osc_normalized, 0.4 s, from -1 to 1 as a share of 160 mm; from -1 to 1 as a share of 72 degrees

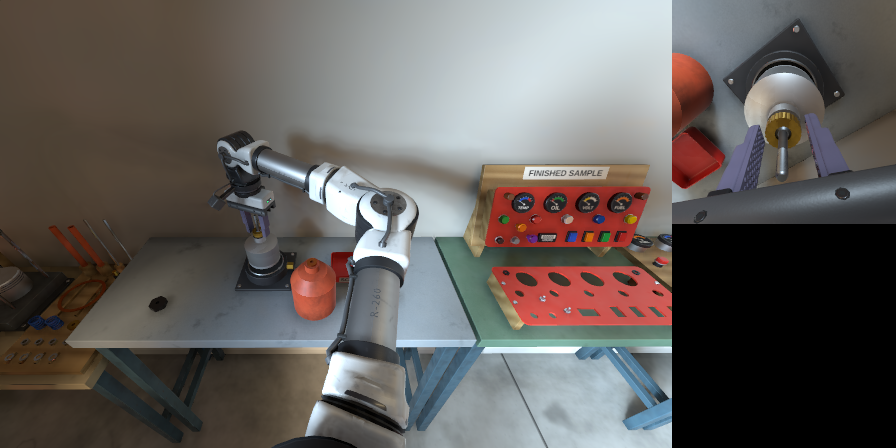R 827 81 1018, -1 -1 -100, 56 83 -1, 40. Base. Camera 254 -17 1472, 76 -15 -63, -20 -98 0

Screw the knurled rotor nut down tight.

[0.001, -0.002, 0.002, 0.001, -0.001, 0.510, 0.65, 0.000, 0.000, 0.000]
